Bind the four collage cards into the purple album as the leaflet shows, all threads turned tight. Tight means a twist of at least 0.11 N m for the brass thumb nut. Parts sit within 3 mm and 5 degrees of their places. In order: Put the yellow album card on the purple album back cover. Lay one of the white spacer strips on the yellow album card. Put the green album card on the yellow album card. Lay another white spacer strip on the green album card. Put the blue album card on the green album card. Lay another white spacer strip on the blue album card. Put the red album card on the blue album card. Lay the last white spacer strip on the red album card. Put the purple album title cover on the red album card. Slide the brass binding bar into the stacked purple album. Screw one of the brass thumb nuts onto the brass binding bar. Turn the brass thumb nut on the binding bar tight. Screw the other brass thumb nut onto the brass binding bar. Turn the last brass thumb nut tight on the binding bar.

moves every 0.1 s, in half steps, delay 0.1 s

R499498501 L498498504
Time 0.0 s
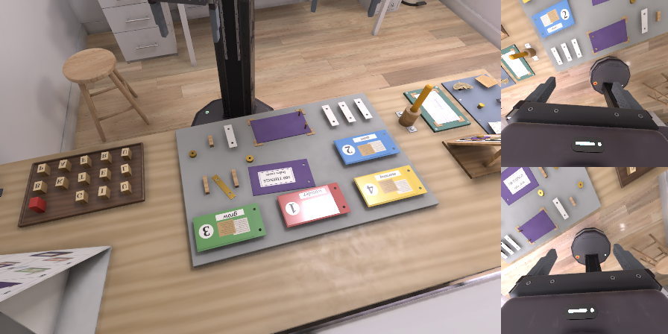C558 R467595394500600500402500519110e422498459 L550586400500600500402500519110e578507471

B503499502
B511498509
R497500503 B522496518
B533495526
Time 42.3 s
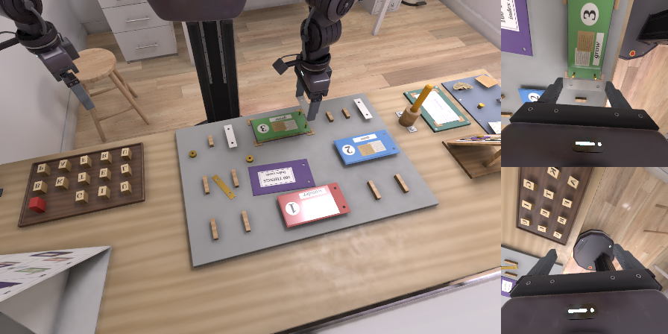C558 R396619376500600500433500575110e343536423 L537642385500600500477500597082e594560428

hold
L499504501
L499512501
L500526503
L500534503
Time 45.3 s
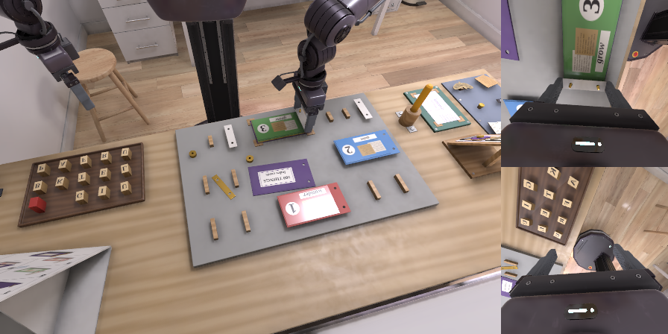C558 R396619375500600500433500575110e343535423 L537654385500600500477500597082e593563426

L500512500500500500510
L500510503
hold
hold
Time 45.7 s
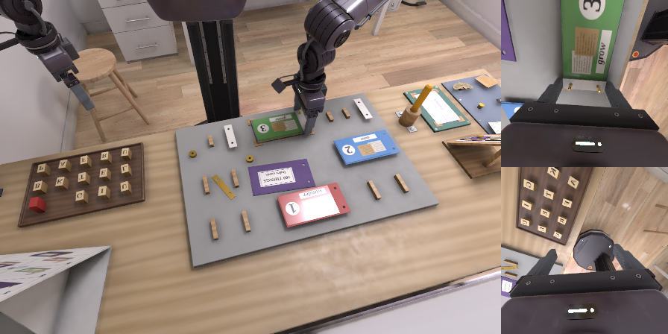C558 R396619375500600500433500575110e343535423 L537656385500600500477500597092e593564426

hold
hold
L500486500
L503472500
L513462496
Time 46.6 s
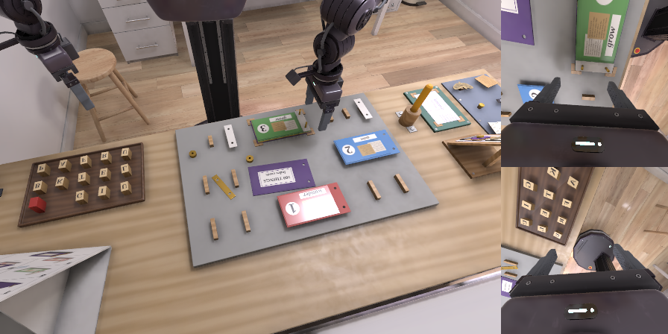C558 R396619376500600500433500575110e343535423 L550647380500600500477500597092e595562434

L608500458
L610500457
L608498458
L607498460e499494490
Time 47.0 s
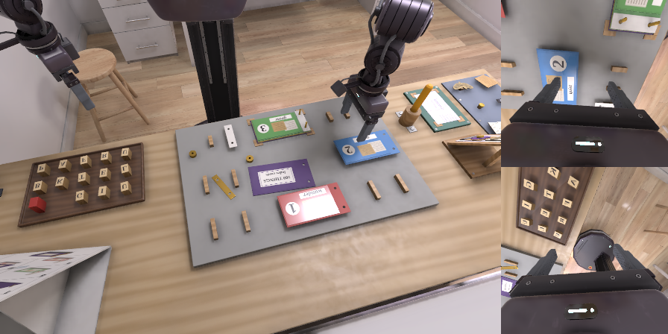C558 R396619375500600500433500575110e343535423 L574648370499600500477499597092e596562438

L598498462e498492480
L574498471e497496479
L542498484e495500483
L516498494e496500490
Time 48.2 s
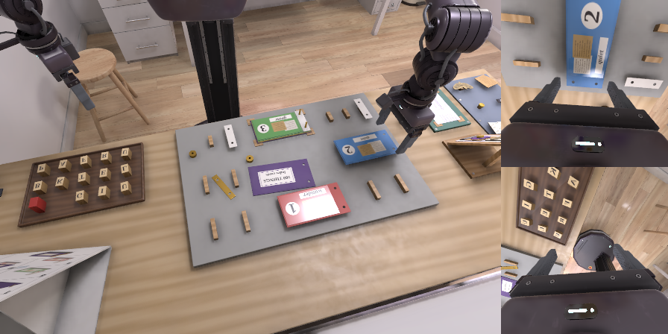C558 R397619375500600500433500575110e343535423 L591651363500600500476500597092e595562434

L497530503
L499518501500500500486
hold
hold
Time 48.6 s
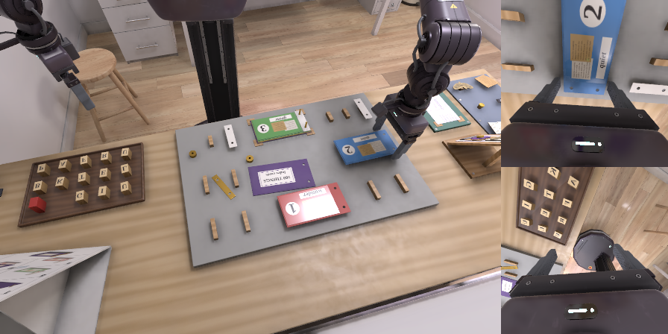C558 R397619375500600500433500575110e343535423 L591656363500600500476500597092e595563433

hold
hold
hold
hold
hold
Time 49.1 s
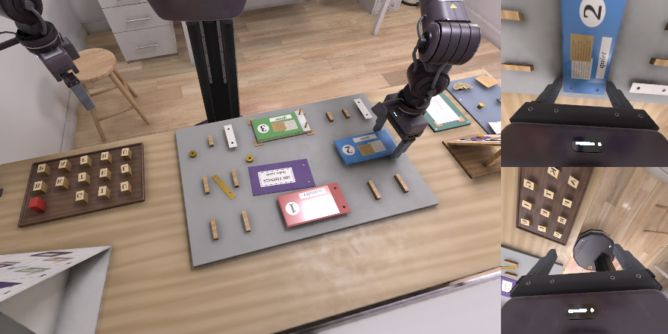C558 R397619375500600500433500575110e343535423 L591656363500600500476500597082e595563433

hold
L499498501500500500495
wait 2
L498486504
L496472504
L483460508
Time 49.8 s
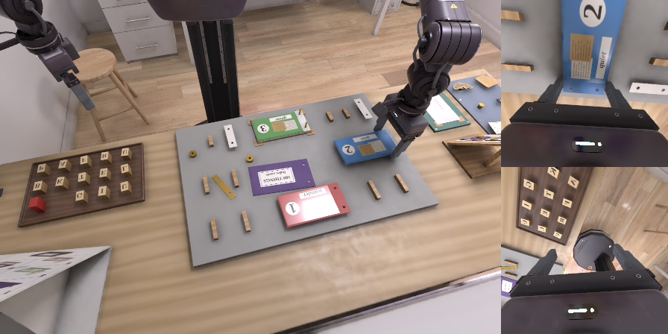C558 R397619375500600500433499575110e343535423 L591654364500600500476500597082e595562434

L462456515
L429466526
L401478536
L389484541
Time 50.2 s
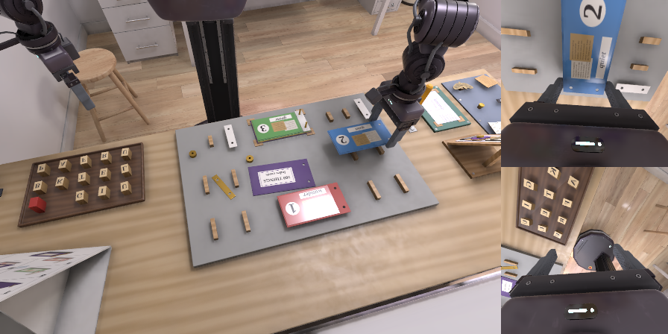C558 R397619375500600500433499575110e343535423 L580646368500600500476500597082e596562438

L388484543
L386486544
Re504498496 L386486544e494490467
L388486543e492488456
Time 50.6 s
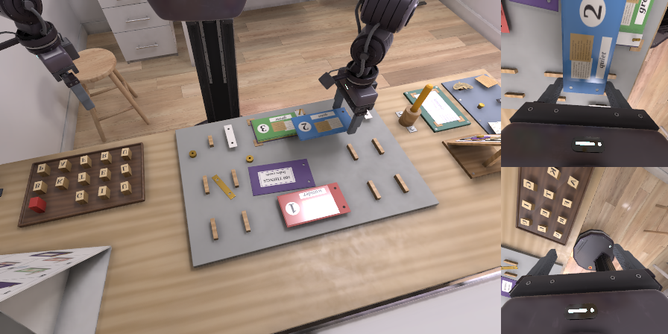C558 R396619375500600500433499575110e343535423 L555643377500600500476500597082e596561435

L395486539e487486447
L421490532501502501500e487484453
L454492518e489484467
L481496509e494490484
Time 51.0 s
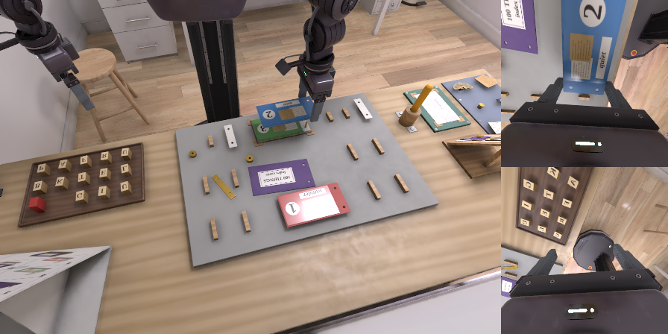C558 R396619375500600500433500575110e343535423 L536641384500600500477500597082e593558426

hold
hold
hold
hold
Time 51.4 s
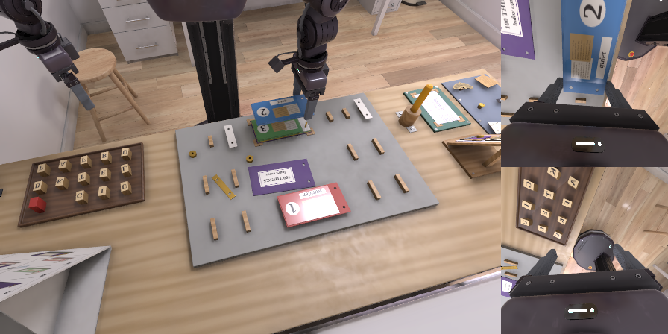C558 R396619375500600500433500575110e343535423 L535641385500600500477500597082e593557425

L499500501
L499504501
L500510503
L501522501500498500500
L501536501
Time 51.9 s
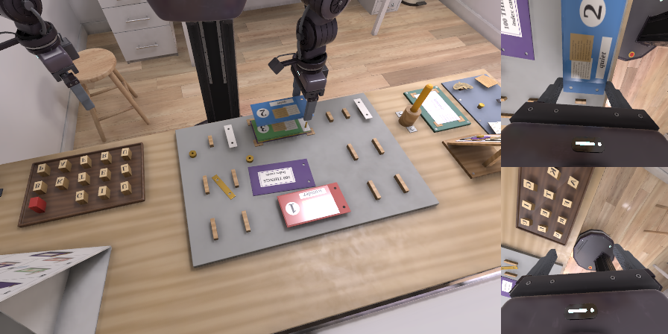C558 R396619375500600500433500575110e343535423 L534642385500600500476500597082e593558425

L501540501
L500534503
L499524501
L499518501
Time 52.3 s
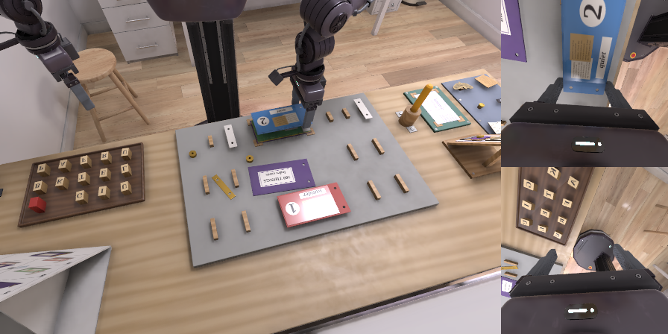C558 R396619375500600500433500575110e343535423 L535651385500600500476500597082e592560423

L501514501
L500510503
L499506501
hold
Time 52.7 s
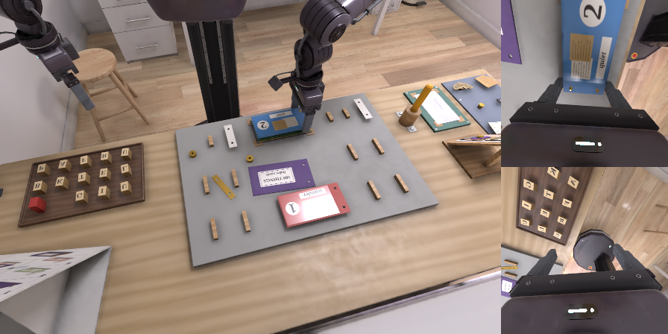C558 R396619375500600500433500575110e343535423 L535654385500600500476500597082e592561423

hold
hold
L500504503
L500510503500500500511
hold
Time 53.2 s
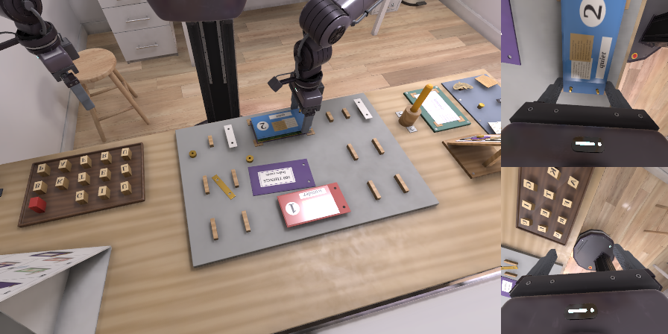C558 R396619375500600500433500575110e343535423 L534654384500600500476500597082e592561423

L501502501
hold
hold
hold
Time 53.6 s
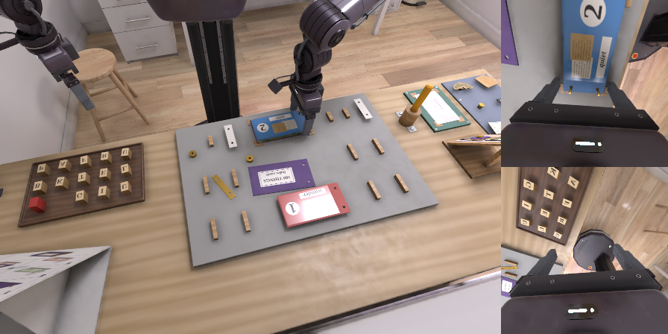C558 R396619375500600500433500575110e343535423 L535655384500600500476500597093e592562423

L499486501
L503472503
L520464507
L540462512
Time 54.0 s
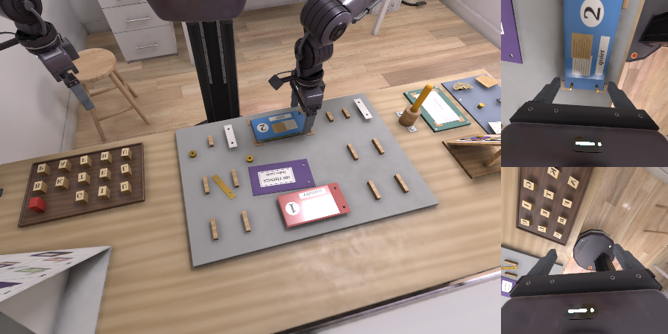C558 R396619375500600500433500575110e343535423 L535652385500600500476500597093e592561424

L574476519
L605492526
L620500528
L622500530499500499500
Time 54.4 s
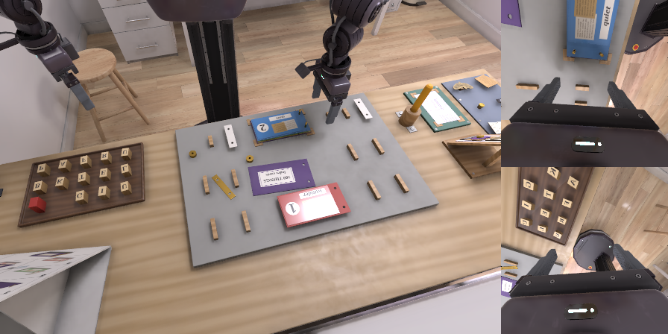C558 R396619376500600500433500575110e343535423 L557648389499600500476500597093e597564449

L619500530
L611498526
L581498521
L547498514e498488518
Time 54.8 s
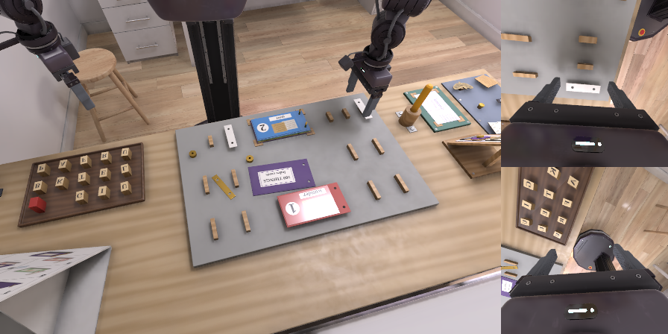C558 R397619376500600500433500575110e343535423 L579648395500600500476500597093e595565463

L521498505
hold
hold
hold
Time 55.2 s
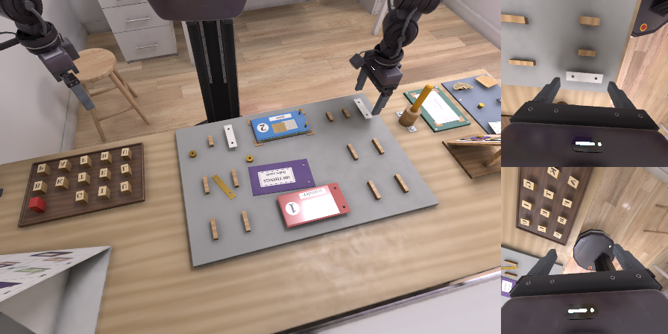C558 R396619375500600501433499575110e343535423 L583648395500600500476500597093e595564466

L499504501
L499514501
L499526501e503490489
L499534501
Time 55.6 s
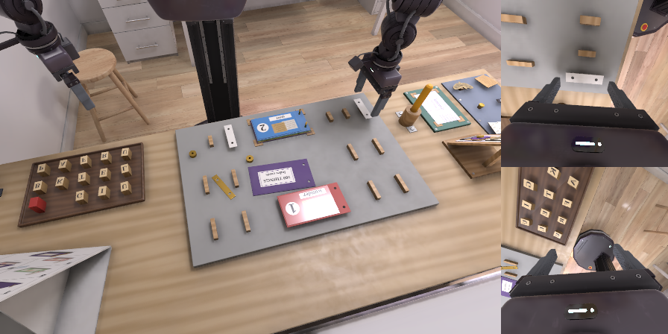C558 R397619375500600500433500574110e343535423 L583651395500600500476500597093e595563465

L499528501
L499516501500500500485
L497506503
hold
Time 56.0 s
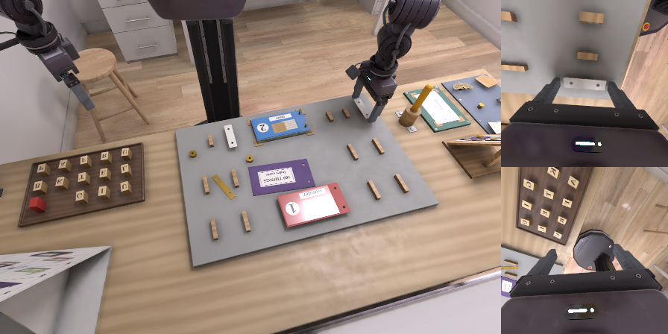C558 R397619375500600500433499575110e343535423 L583655395500600500476500597093e595562464

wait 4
L499500501500500500495
hold
hold
L500486503
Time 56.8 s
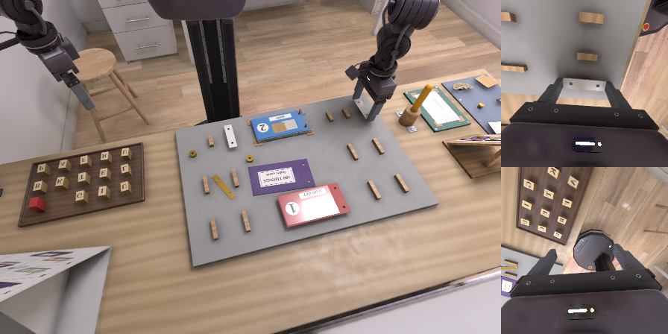C558 R397619375500600500433500575110e343535423 L583655395500600500476500597082e595562463

L496472501
L482462498
Re503498500 L461458492e502488487
L427466485e506488465
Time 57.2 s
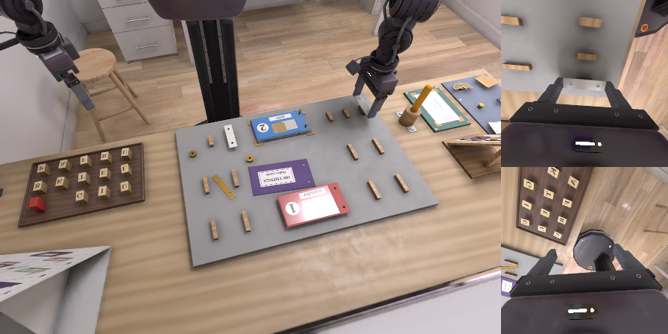C558 R397619375500600500433499575110e343535423 L581651395500600500476500597082e595562464

L405482481
L430490485
L468496494
L486498499
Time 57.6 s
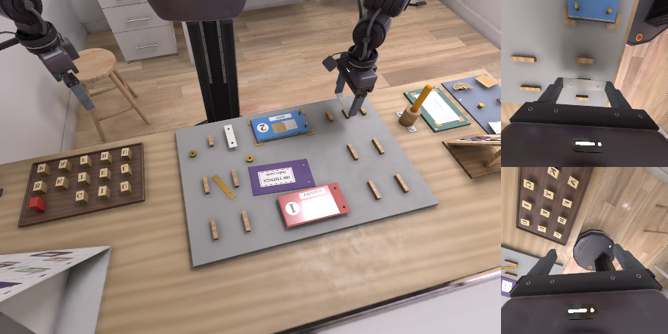C558 R396619375500600500433500575110e343535423 L565646391501600500476500597082e597561455

L490498501
L489496499
L487496498
L486498497
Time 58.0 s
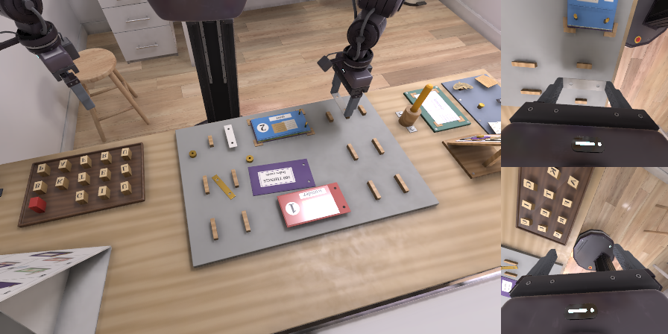C558 R397619376500600500433500575110e343535423 L562645391500600500476500597082e597562453

L487498498
L487498501
L487496501
L487496498
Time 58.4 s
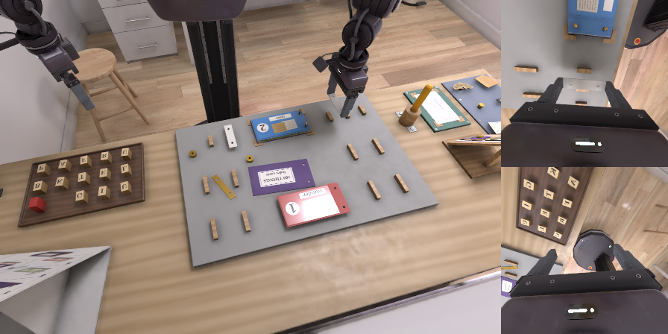C558 R396619375500600500433500575110e343535423 L560645390500600500476500597082e597562451

L487498498
L486498499
L486498499
L486498499
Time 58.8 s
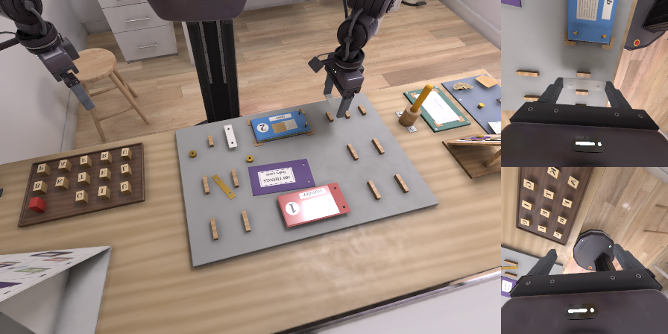C558 R396619375500600500433500575110e343535423 L557645390500600500476500597082e597562449

L486498499499502501500
L486498499
L486498499
L482496498e498502477
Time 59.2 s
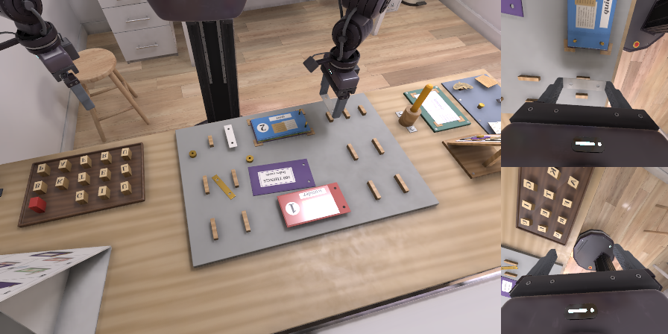C558 R396619375500600500433500575110e343535423 L554644389500600500477500597082e597563446

Re503498497 L447492489e494478437
L414488483
L412484480500500497500
L433486485
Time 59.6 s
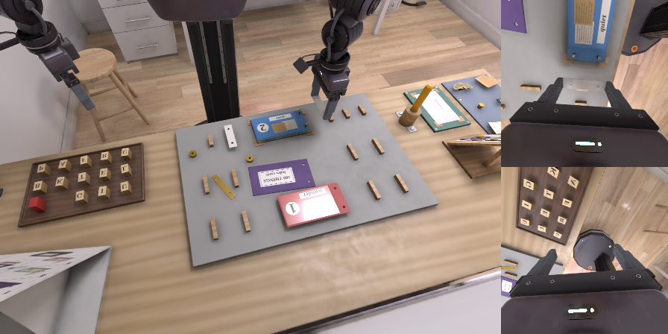C558 R397619376500600500433500575110e343535423 L546644387498600500477500597082e596562439

L472494496
hold
hold
hold
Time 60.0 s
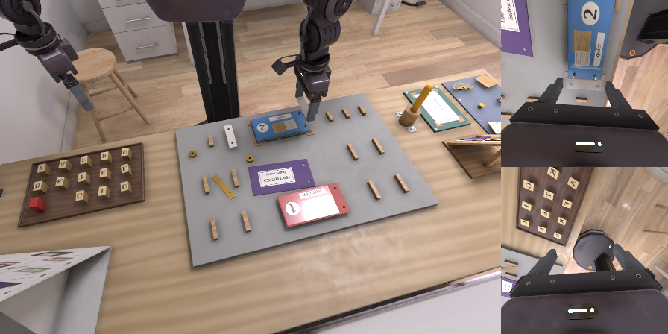C558 R396619375500600500433500574110e343535424 L537642385500600500477500597082e594556428

hold
hold
hold
L500498500
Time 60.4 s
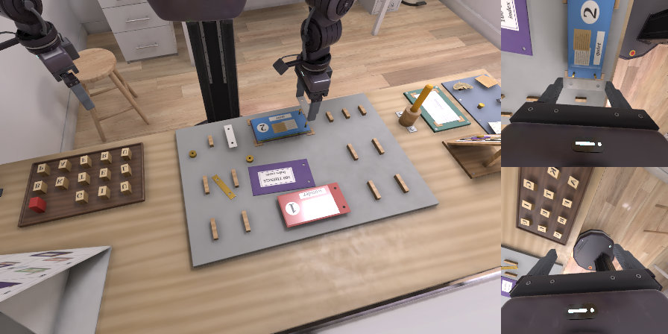C558 R396619375500600500433500575110e343535423 L537643385500600500477500597082e594556428

hold
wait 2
L499504501
L500512503
L500524503
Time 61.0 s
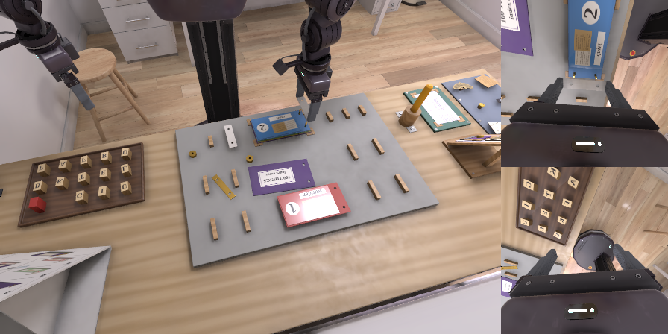C558 R396619375500600500433500575110e343535423 L537643385500600500477500597082e593556427

L500534503
L500532503
L499524501
L499518501
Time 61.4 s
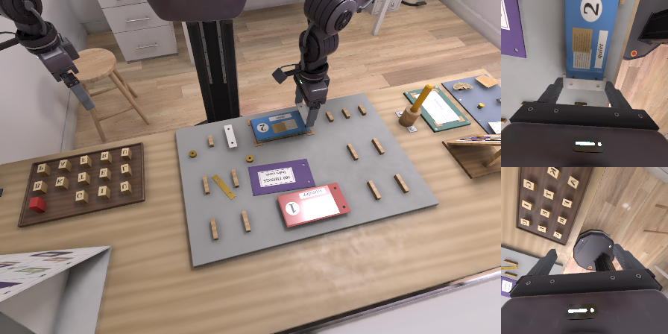C558 R396619375500600500433500575110e343535423 L537650385500600500477500597082e593558425

L500516503
L501512501
L500508500
hold
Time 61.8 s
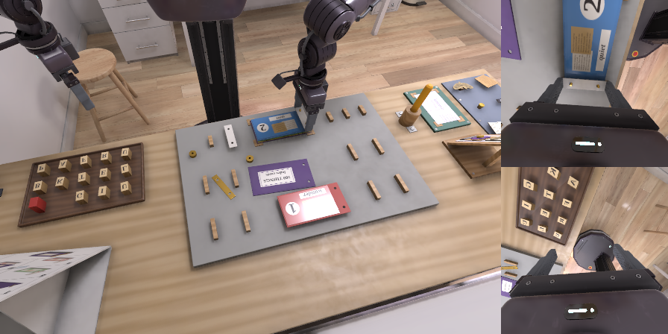C558 R396619375500600500433500575110e343535423 L537653385500600500477500597082e593559425

hold
hold
L500502503
L500498503
L500496503
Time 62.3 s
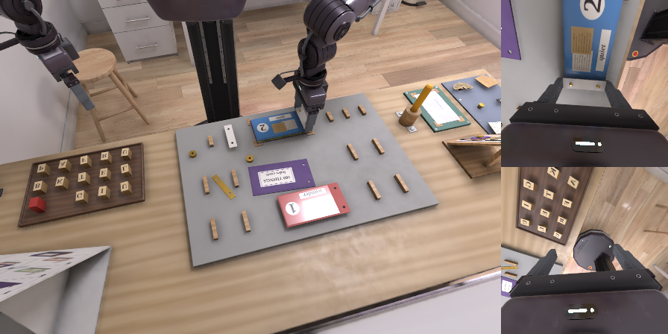C558 R396619375500600501433500575110e343535423 L537653385500600500477500597082e593559425

L500494503
L500494503
hold
L499500501
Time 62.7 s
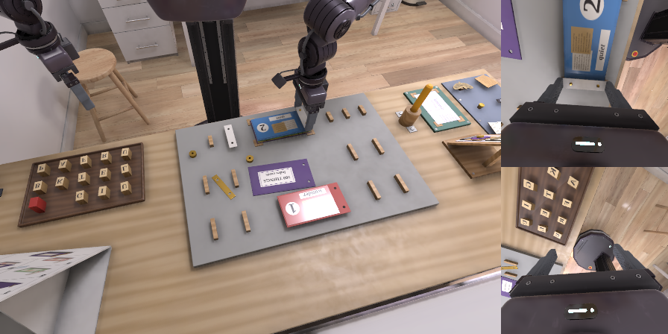C558 R396619375500600500433500575110e343535424 L537652385500600500477500597082e593559425

L499504501
L500506503
L500506503
hold
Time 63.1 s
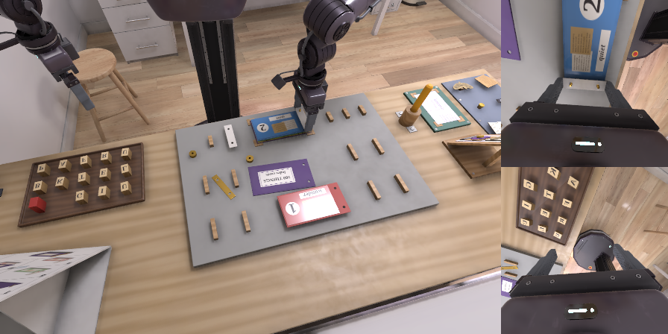C558 R396619375500600500433500575110e343535424 L537653385500600500477500597082e593559425

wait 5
L501500504
hold
hold
hold
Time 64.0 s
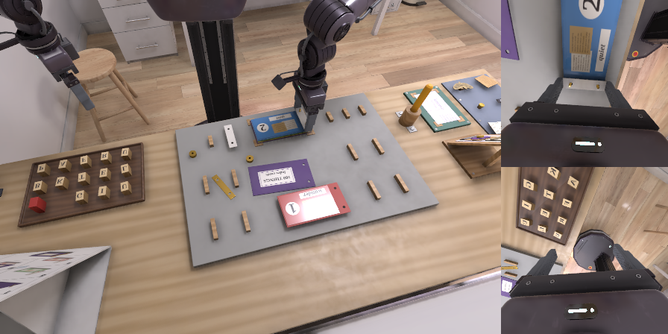C558 R396619375500600500433500575110e343535423 L537654385500600500477500597082e593559425

L499504501
L499508501500498500510
L501506501
hold
hold
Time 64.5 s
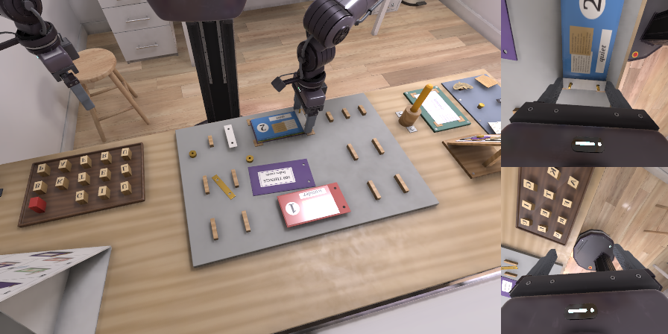C558 R396619375500600500433500575110e343535423 L537655385500600500476500597083e593559425

hold
hold
L499486501
L500472497
L504464480
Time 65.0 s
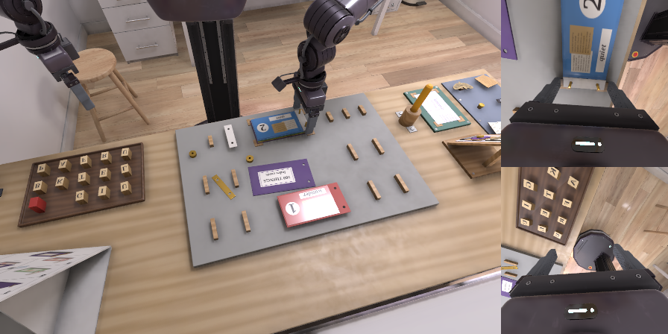C558 R396619375500600500433500575110e343535423 L537653385500600500476500597092e593559425

L509466457e494478481
Re500504494 L518478422
L524492392
L524500378
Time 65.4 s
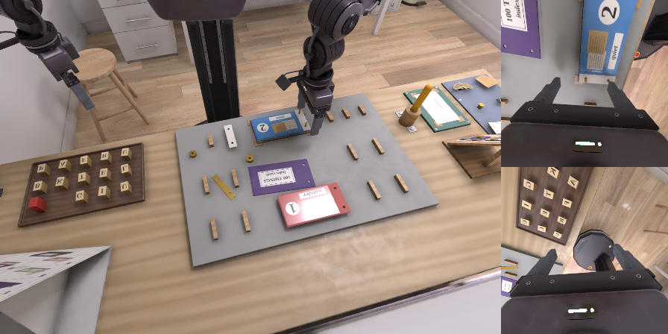C558 R396619376500600500433500575110e343535423 L540647372500600500476500597092e590555418

L526500377
L527496378e454490428
L527496378e443486425
L527498378
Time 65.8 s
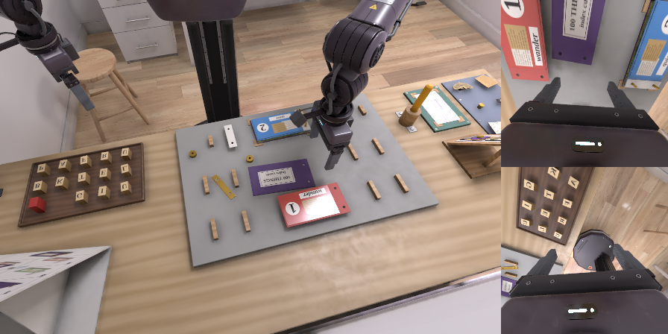C558 R396619375500600500433500575110e343536423 L546648344500600501476499597092e579553402

L525498385
L517498417
L511498452
L508498482
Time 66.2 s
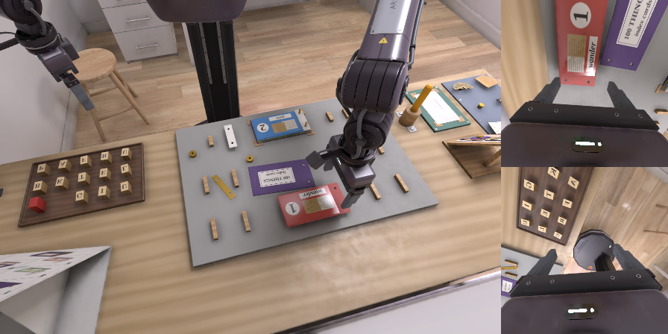C558 R396619375500600500433500575110e342536424 L550648324500600501476499597092e569553391

hold
hold
hold
L499506501
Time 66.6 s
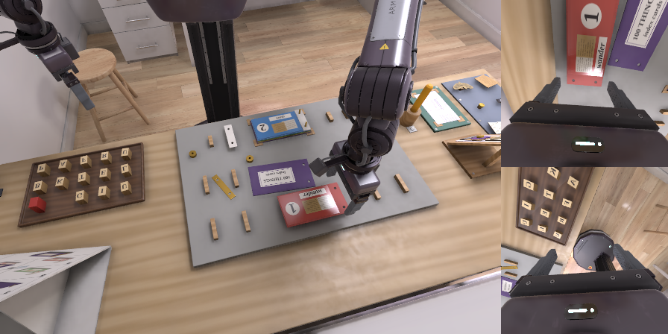C558 R396619376500600500433500575110e342536424 L551647321500600500476500597092e567554390

L498514504
L500526506
L501534504
L500530503
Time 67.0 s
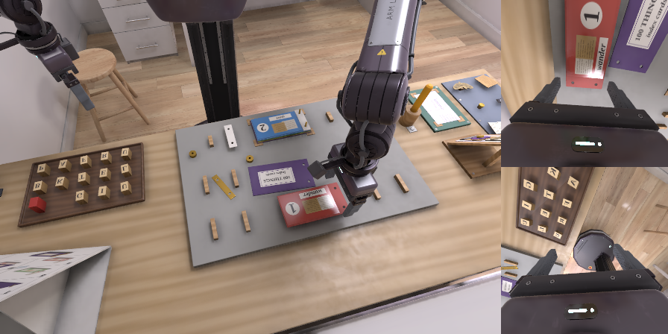C558 R396619375500600500433500575110e342536424 L550652322500600500476500597092e567556389

L500518503500500500486
hold
L500500503
hold
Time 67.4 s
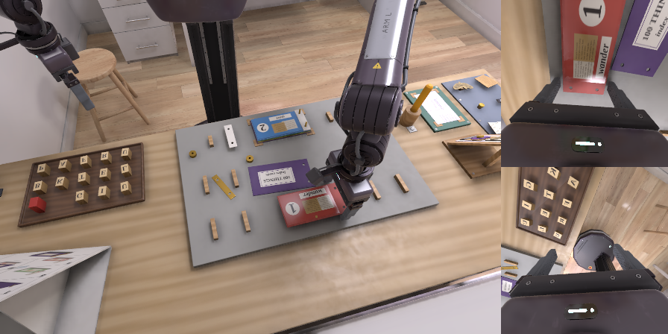C558 R396619375500600500433500575110e342536424 L550656322500600500476500597089e567558389

hold
hold
L500498503500500500495
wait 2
L501486501
L498472504
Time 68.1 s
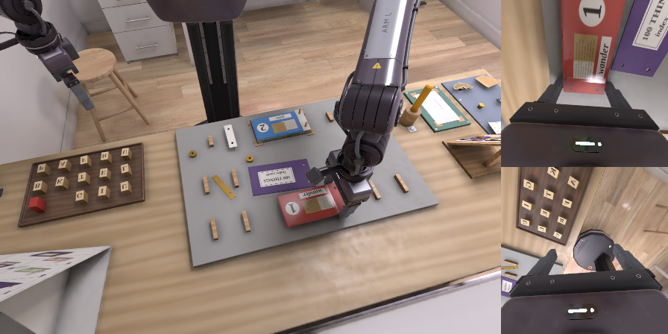C558 R396619375500600500433500575110e342536424 L550655322500600500476500597082e567557389

L495460521
L491456543e531474528
L482466578e549476548
L474480611e559488562
